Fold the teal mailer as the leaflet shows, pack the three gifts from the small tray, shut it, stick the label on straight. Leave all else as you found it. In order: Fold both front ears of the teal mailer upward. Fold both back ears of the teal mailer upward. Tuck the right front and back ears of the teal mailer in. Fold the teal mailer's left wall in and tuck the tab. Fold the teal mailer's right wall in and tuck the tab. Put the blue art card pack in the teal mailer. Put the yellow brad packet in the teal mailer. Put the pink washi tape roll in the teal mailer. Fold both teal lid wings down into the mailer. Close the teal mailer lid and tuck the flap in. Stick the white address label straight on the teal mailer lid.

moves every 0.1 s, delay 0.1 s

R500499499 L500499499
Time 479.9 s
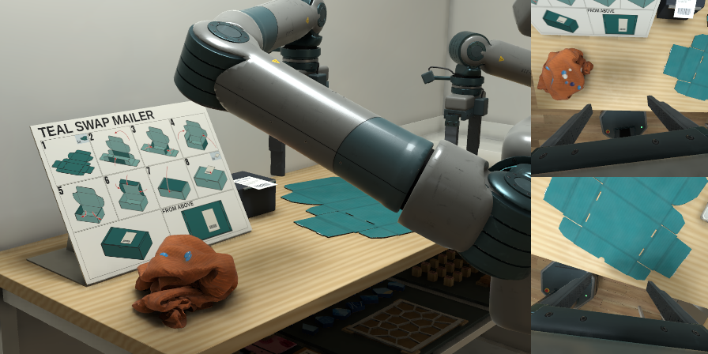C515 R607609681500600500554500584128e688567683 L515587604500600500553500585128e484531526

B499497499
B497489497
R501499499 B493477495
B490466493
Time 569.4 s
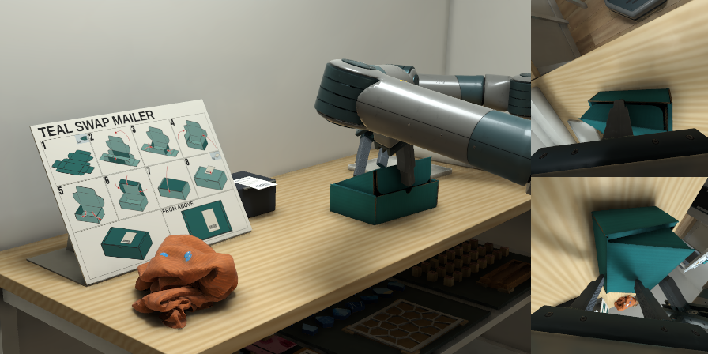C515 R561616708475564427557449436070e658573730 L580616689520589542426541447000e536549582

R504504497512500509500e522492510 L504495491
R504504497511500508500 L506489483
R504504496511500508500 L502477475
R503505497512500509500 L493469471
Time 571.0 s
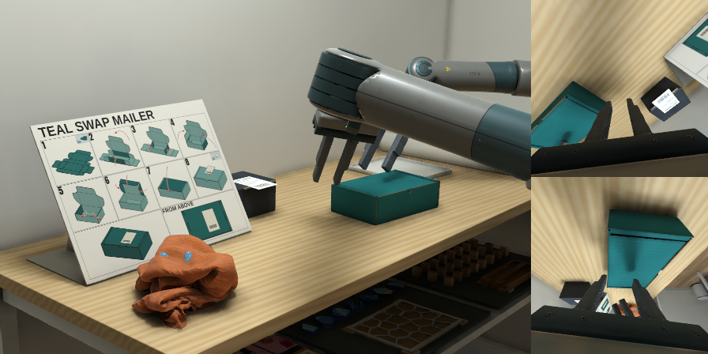C515 R564611708455574450566490426060e679565738 L531613678473588539404475490035e532543568

R511493509520466501500e468484488 L449503498497532549500
R510498510522462501490 L449504498498532548500
R510501509523461500500 L450505498498532547500
R510501510523460500490 L455504498498529544500
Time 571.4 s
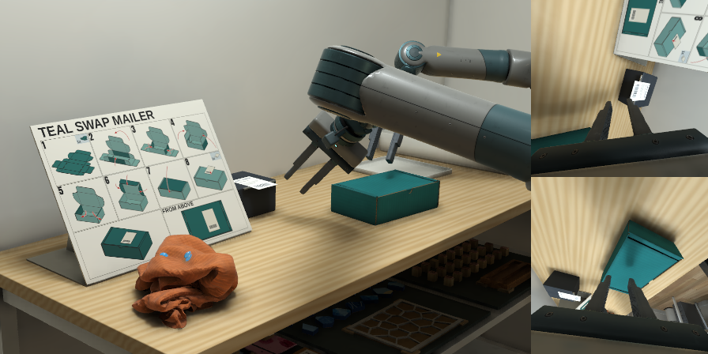C515 R567609712471583453588503452040e673560735 L515614677447568550431431521035e532542565

R510501510524460501500 L468502498498521532500
R511501510524460501490
R512502510524460501500 L495499500500505508500
R512501511524460500490
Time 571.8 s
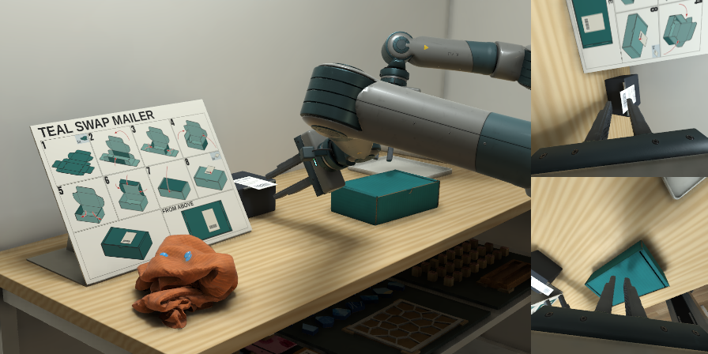C515 R570610715487593466599512495020e664556731 L505616676439551561463414535035e529548558

R511501511524460500500e488483490
R510501510523460500490 L500499499
R510501510523460501500
R510501510522462501500
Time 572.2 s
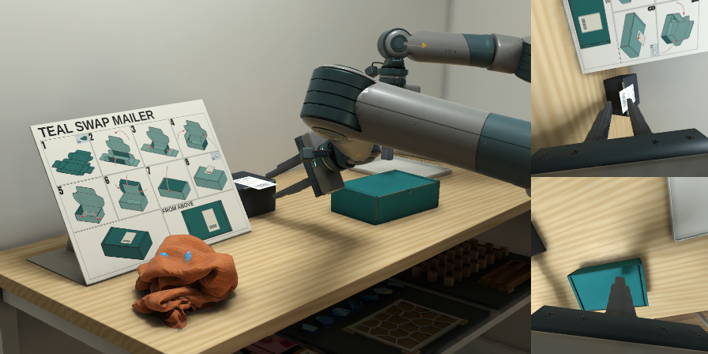C515 R573610719496599488591508540000e661551728 L505615677439550562465413535035e529549558

R508501508517472501500
hold
hold
R501499500501498500500
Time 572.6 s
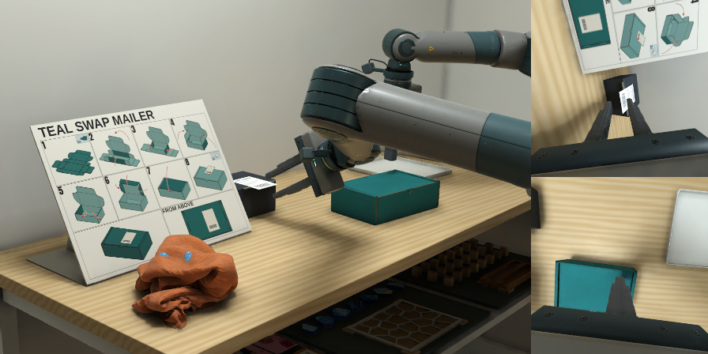C515 R575611721496600504576500565000e662548728 L505615677439550562465413535035e529549558

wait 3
R501499499
L501499501
R501499498
L501498501
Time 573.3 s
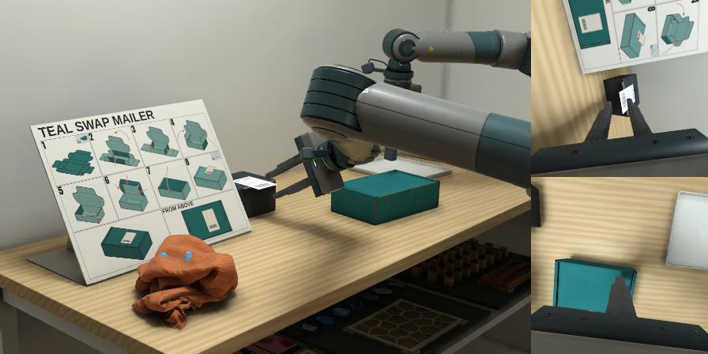C515 R575611721496600504575500566000e662548728 L505615677439550562465413535035e529549558

hold
R501499499 L501498500
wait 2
L495499510500499500500e503499514
L489499519500498500500
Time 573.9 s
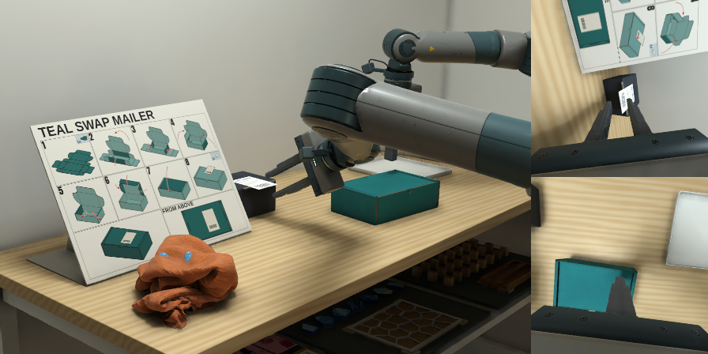C515 R575611721496600504575500566000e662548728 L505615677439550562465413535035e529549558

L486499523
L486499519
L490499513
L494499507500500500465
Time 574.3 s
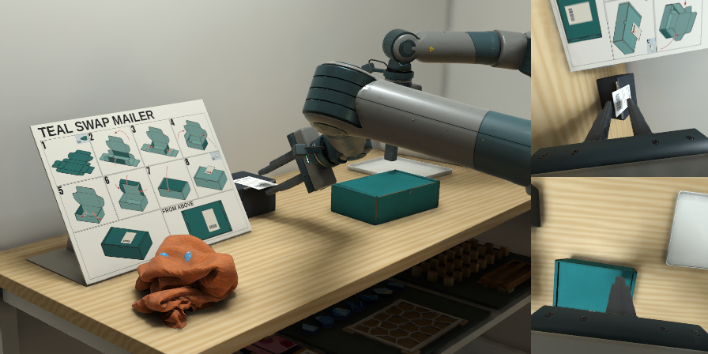C515 R575611721496600504575500566000e662548728 L500615684438550561464413535035e530549564

L497499503
hold
hold
hold
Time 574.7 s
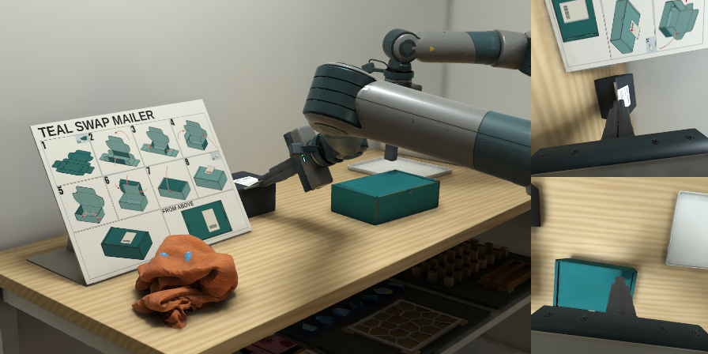C515 R575611721496600504575500566000e662548728 L499615685438550560464414535000e531549566

hold
hold
L500498500
L500497500
L499493501
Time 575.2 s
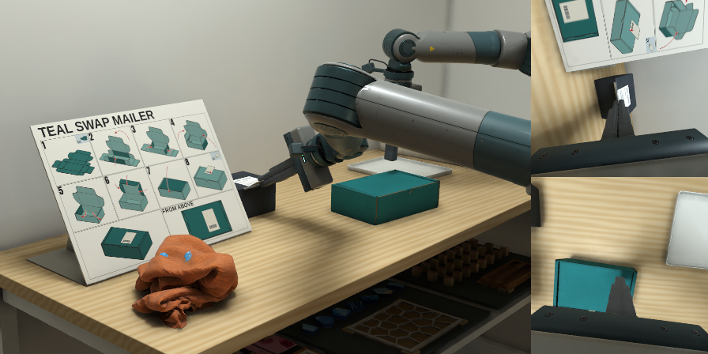C515 R575611721496600504575500566000e662548728 L499615685438550560464414535000e531549566

L498488502
L497480504
L496472505e505484502
L496466505e507479502
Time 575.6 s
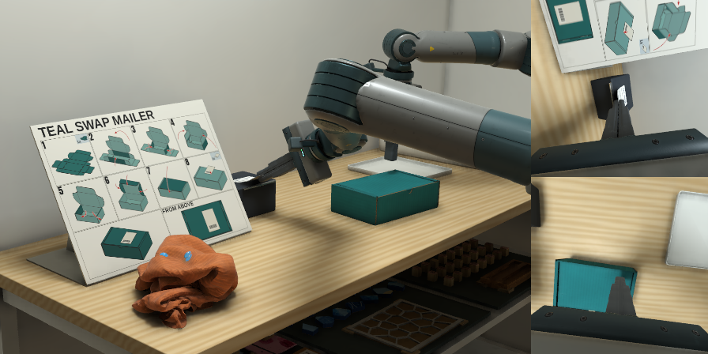C515 R575611721496600504575500566000e662548728 L498612686438550560464414535000e531548566

L501460504e508476501
L522466507500501500500e509478507
L547476511e511481516
L568487514500502500500e513485525
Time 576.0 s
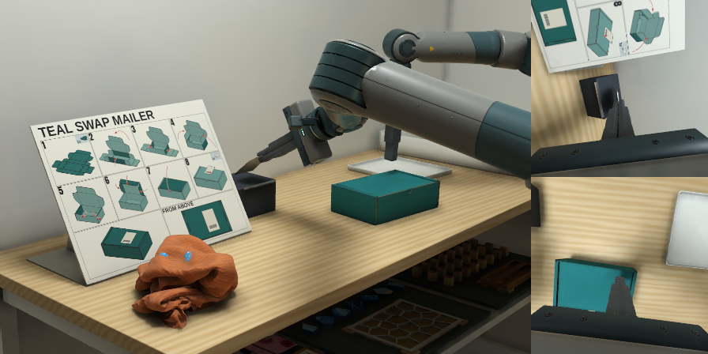C515 R575611721496600504575500566000e662548728 L500601688439550561464413535000e533540566

L578494515500503500500e515489532
L580498514e516491535
L581501513500503500500e518493539
L581504512500503500500e520495542
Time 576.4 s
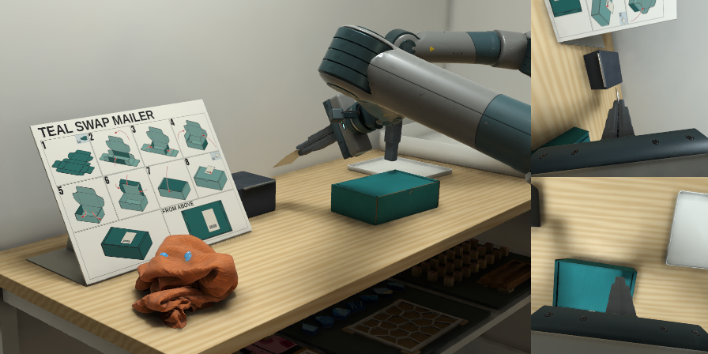C515 R575611721496600504575500566000e662548728 L523599693440550562465413536000e537536574

L581507512500503500500e522497544
L581509511500503500500e525499547
L580510511500503500500e528501549
L577509510e529502548
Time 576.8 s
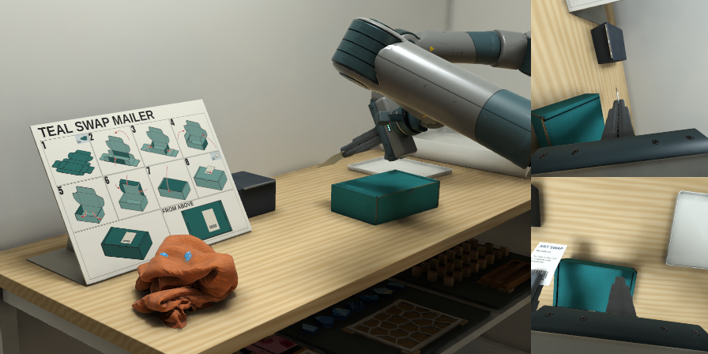C515 R575611721496600504575500566000e662548728 L548602697442550564466413537000e544534587

L571508509500502500500e530502545
L562507507
L552505506
L535503504
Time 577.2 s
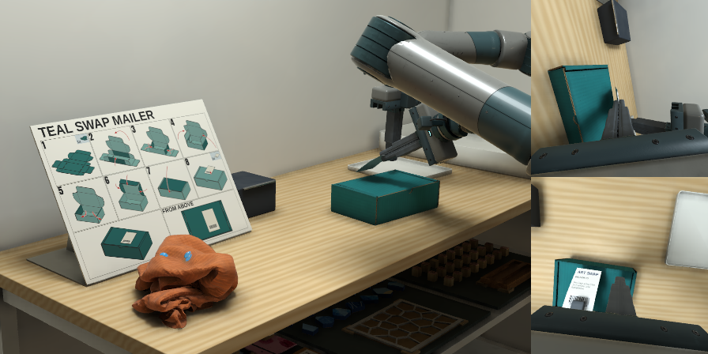C515 R575611721496600504575500566000e662548728 L570604701443550565467413538000e553534602

hold
L507500500
hold
hold
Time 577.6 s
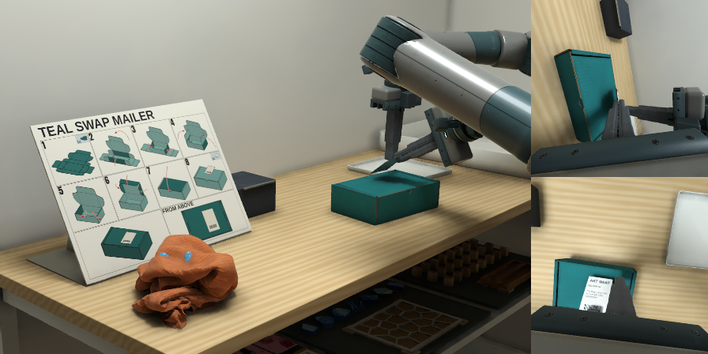C515 R575611721496600504575500566000e662548728 L577605702443550565467413538000e557534608

hold
R497499493 L500505501
R493500488 L499511502
R490501482 L501517500
R488503481 L503519496
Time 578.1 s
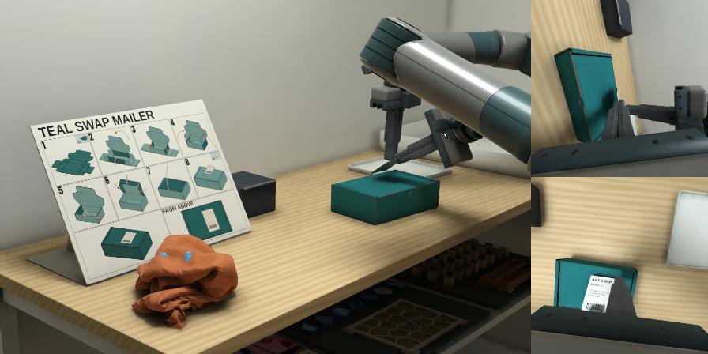C515 R574611720496600504575500566000e661548727 L577606703443550565467413538000e557535608

R489504480 L505520493
R490506481500501500500 L506520492
R492509483 L505518493
R494513486 L504515495e500510505
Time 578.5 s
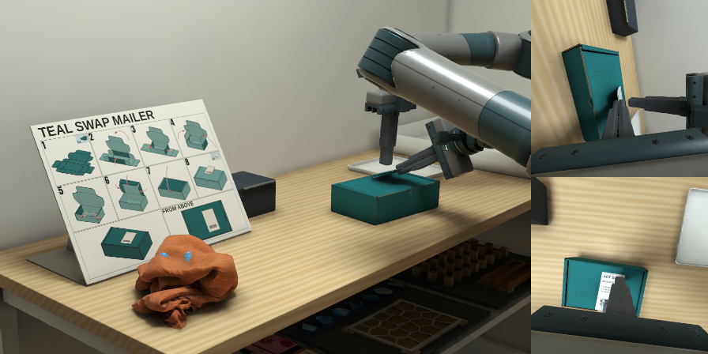C515 R571612714496600504575500566000e657548725 L578613702443550565467413538000e557540611

R497516490 L502511496e500507503
R499517494 L501507497e500504502
R500515497
R500513498 L500500499500500500513
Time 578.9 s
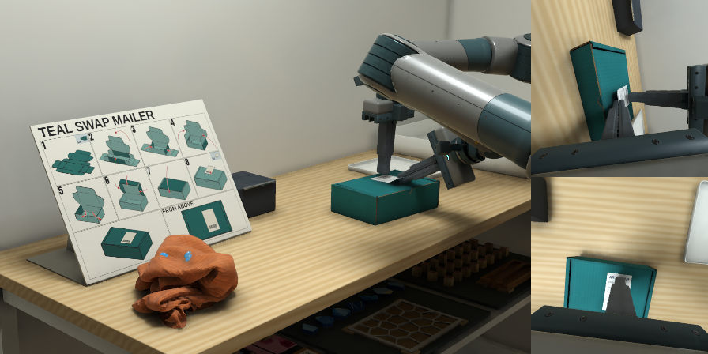C515 R569617711496600504576500565000e655550725 L578617701443550565467413538000e557542612

R500509499 L500498499
L499497500
L500499500
L500497499
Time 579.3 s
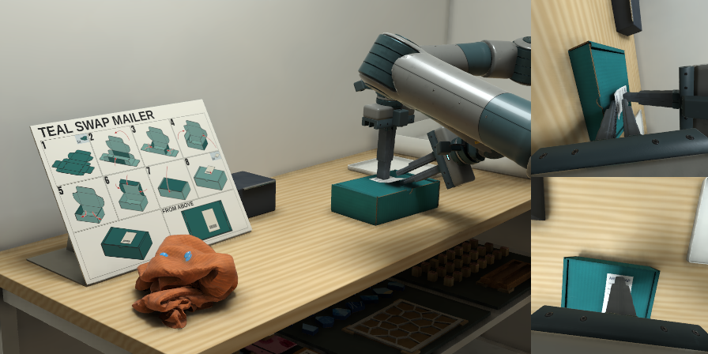C515 R569620711496600504576500565000e655552725 L578617701443549566468413537013e557542612

L504494495
R500502499 L508490489
R500496499 L515484480
R502490497 L517480473500500500515
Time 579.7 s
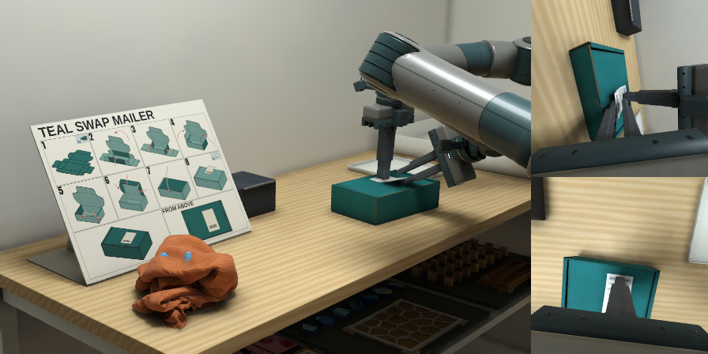C515 R569620711496600504576500565000e655552725 L579615700444550566467413538013e558541612

R509489488 L507480466497500498500
R517492479 L492480462494500495531e482477466
R517503479 L478482460492500493500e472477452
R511512485 L471482460491500492540e469478444
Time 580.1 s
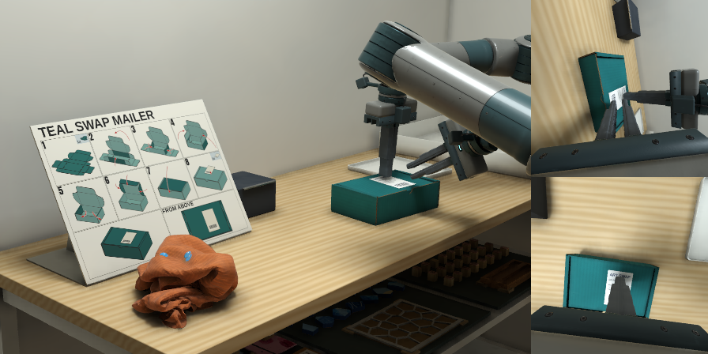C515 R571617708496600504576500565000e657550726 L582610691444553564466415540013e556535607

R505512493 L468482462490500492540e470481441
R501507497 L466481464490500492534e472482439
R501496498 L466479467490500491500e476484439
R503489495 L465478468490500491516e479486439
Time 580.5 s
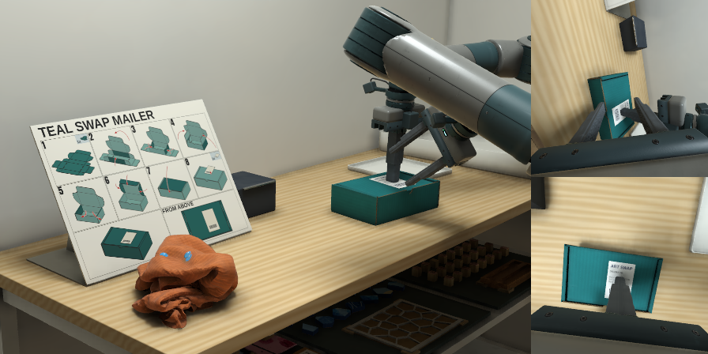C515 R574620705496600504576500565000e658551727 L573604679450563559459423548074e548528589

R511489486e504491499 L465477469490500491500e482488441
R518492478 L467477470491500492500
R517504480 L476482478
R512512487 L487490487496500497500
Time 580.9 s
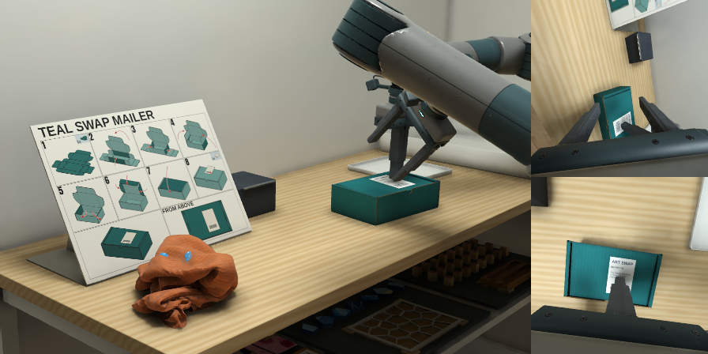C515 R576618702496600504576500565000e660549727 L562598669456574552452432556090e542524570

R505513494
R502507498
R501493499
R501481500500500499518
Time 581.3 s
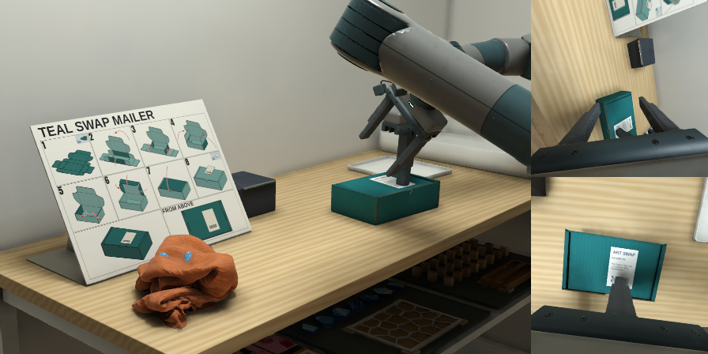C515 R579620699496600504576500565000e661549728 L559595666459577549450436558090e541523565

R500463502
R499448506500500500540
R497440513500500500540
R496439520500500500540e501474491
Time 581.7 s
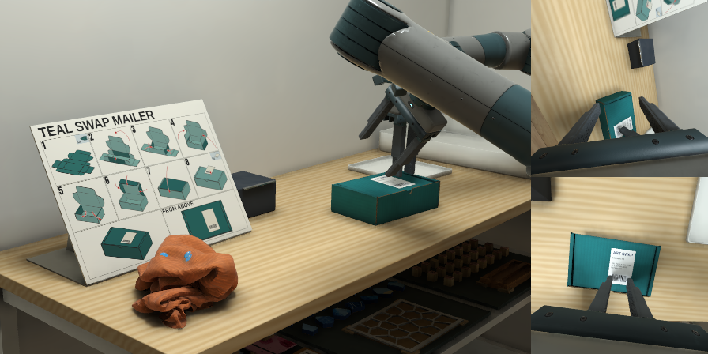C515 R579612700497600504576500565048e661546727 L558596666458577549450436558090e541523565

R494441528500500500540e498475490
R493446531500500500523e497477489
R495461525e496485492
hold
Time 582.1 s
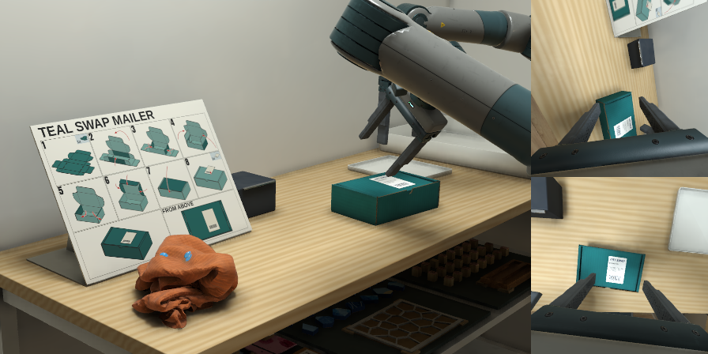C515 R577594707497600504576500565110e661537724 L559595666458577549450436558090e541523565

hold
hold
hold
hold
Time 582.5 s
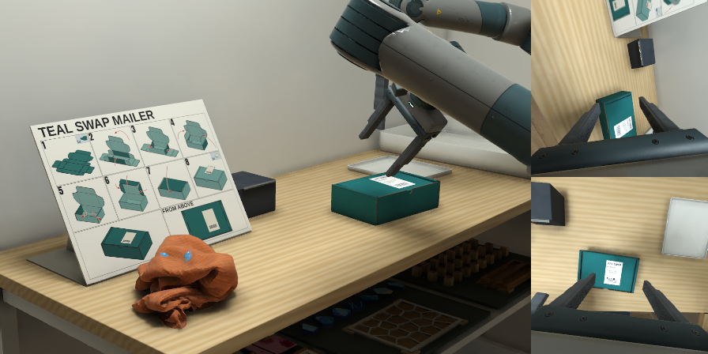C515 R576588711497600504576500565110e661535723 L559596666458577549450436558090e541523565

hold
hold
hold
hold
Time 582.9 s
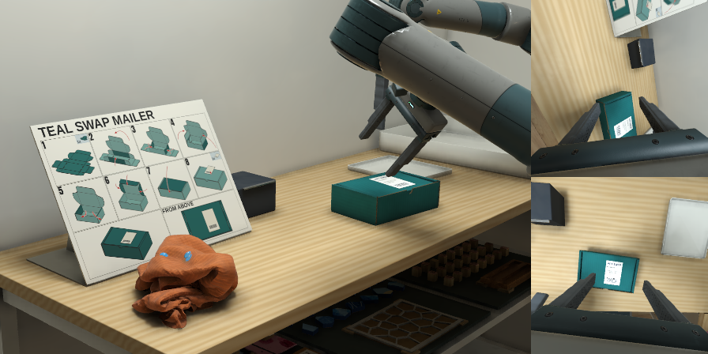C515 R576588711497600504576500565110e661535723 L559596666458577549450436558090e541523565

hold
hold
hold
hold
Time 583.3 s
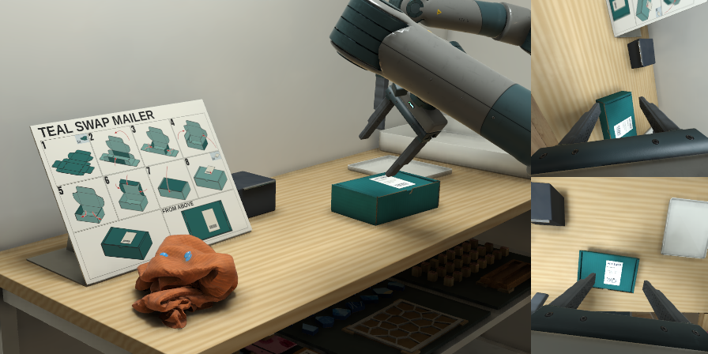C515 R576588711497600504576500565110e661535723 L559596666458577549450436558090e541523565

done
